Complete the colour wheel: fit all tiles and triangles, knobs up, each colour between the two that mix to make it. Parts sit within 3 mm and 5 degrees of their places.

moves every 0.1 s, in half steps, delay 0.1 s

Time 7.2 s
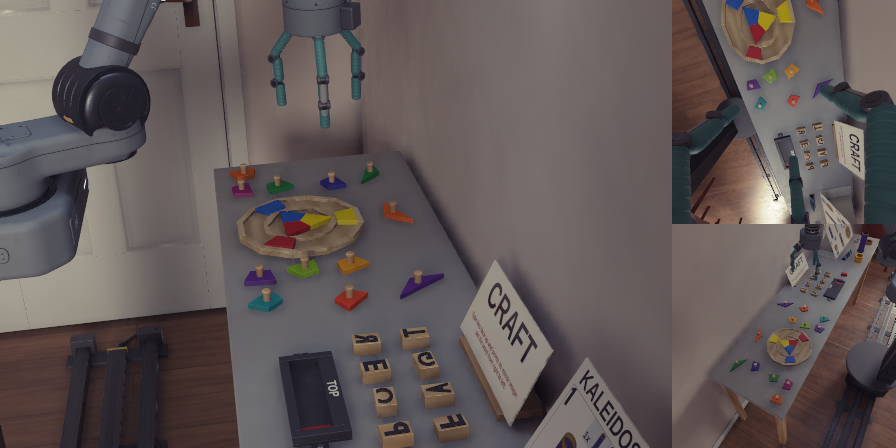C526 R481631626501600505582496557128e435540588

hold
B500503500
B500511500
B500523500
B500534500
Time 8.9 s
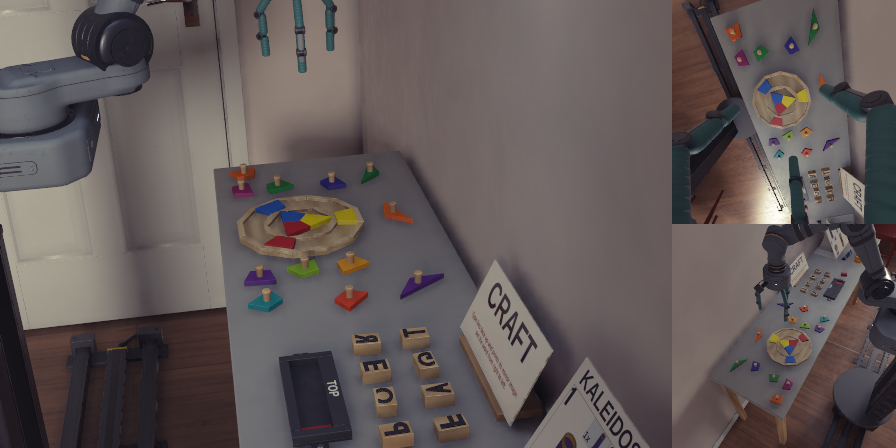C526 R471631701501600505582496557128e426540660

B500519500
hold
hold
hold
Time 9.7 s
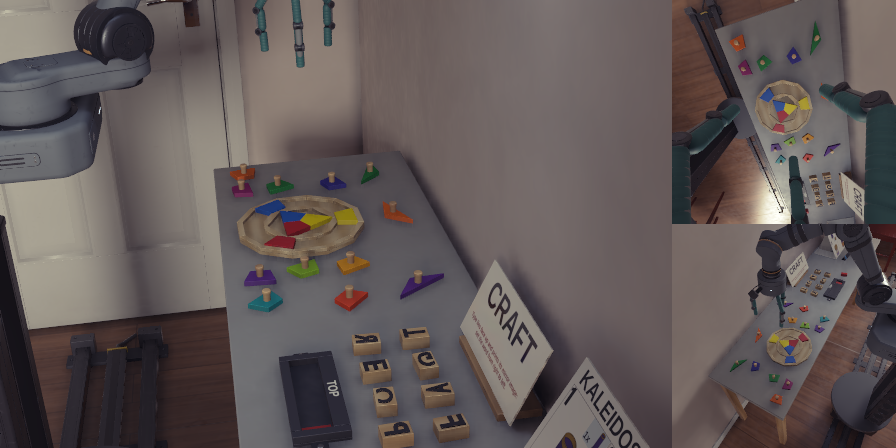C526 R470631707501600505582496557128e425540669

hold
R494504504500488500460
R487508509498474499460
R474514516499452497460
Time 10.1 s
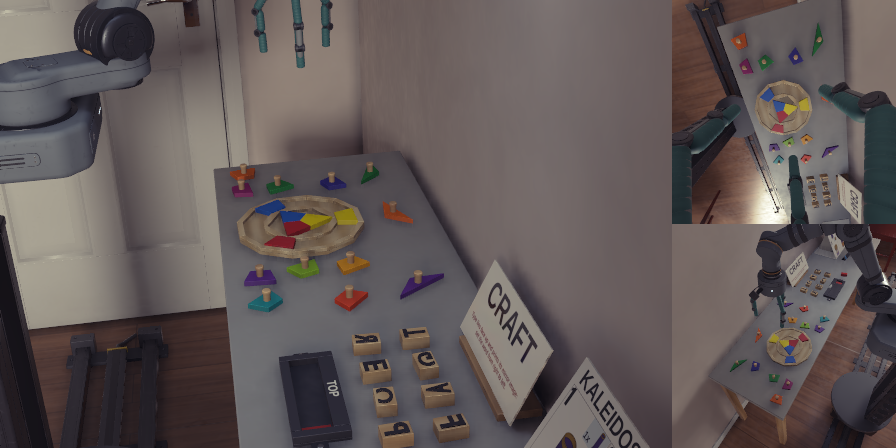C526 R469632708501600505578496562124e424540669

R462518521499430497460
R456522525497416496460
R454524526496410498460
R453526528498410499460
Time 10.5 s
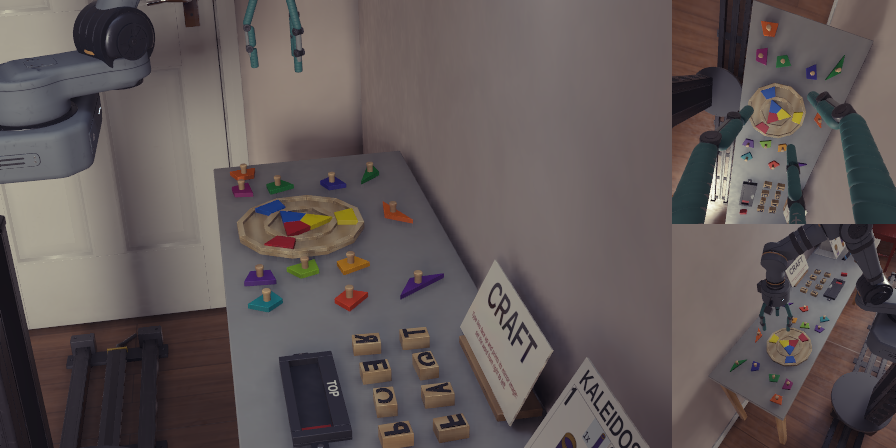C526 R461636712501600504535496594090e422540671

R453526528498410499460
R453526528498408499460
R453524528498408499463
R453524528498410499500
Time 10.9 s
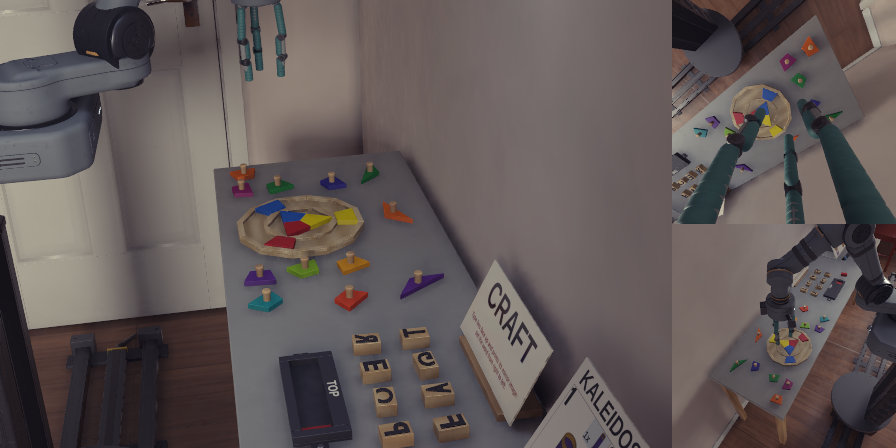C526 R450642718501600502467498594053e419540675

R453524528498410499500
R453526528497408501500
R454526526499410502500
R459522524499420502500
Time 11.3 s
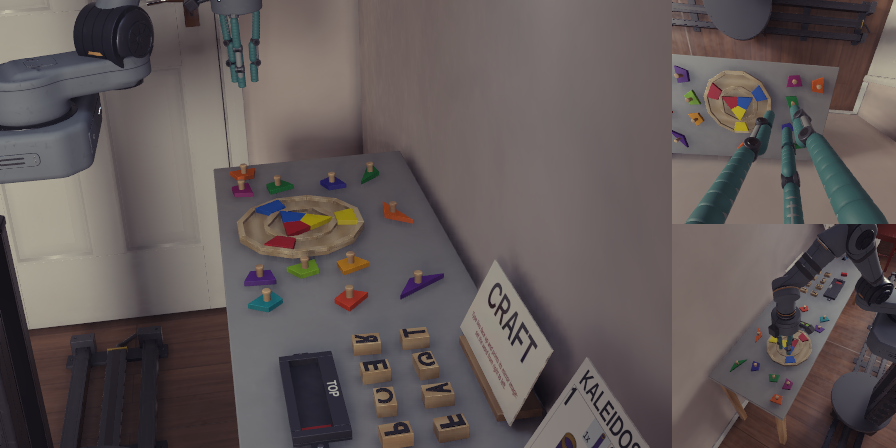C526 R440648724501600501414500551030e415542680

R465518521499430502500
R475512514500450500500
R485508508500470500500
R494504504500486500500
